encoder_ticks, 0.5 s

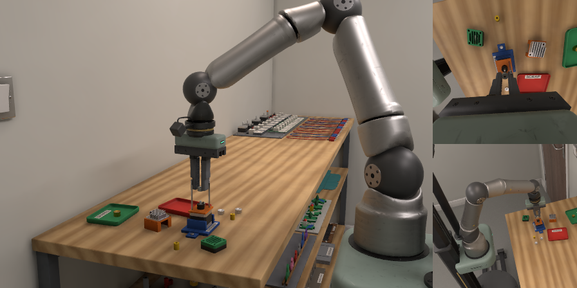R joints 48 24 67 117 -27 56 -52, 458 54 110, 0 0 -100, 100 -10 0, 13. Torso joints 432. Camera 59 998 414, 35 -92 -20, -93 -36 0
2594,2323,2808,3374,1742,2688,1458,13,432

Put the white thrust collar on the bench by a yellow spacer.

2596,2301,2853,3295,1783,2783,1415,0,432
